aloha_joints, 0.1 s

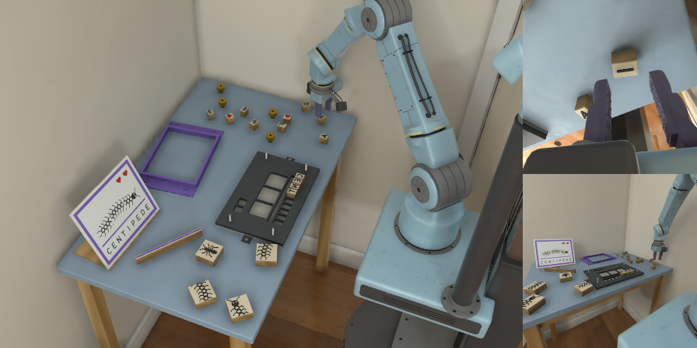R joints 41 40 4 107 -14 39 -23, 456 -305 55, 0 0 -100, -35 -94 0, 33. Torso joints 461. Base. Camera 34 1140 1331, 27 -64 -72, -92 -39 0
[0.710, 0.703, 0.073, 1.862, -0.252, 0.675, -0.406, 0.46, 0.461, 0.000, 0.000, 0.000]

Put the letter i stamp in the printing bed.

[0.707, 0.711, 0.069, 1.862, -0.246, 0.665, -0.395, 0.46, 0.461, 0.000, 0.000, 0.000]
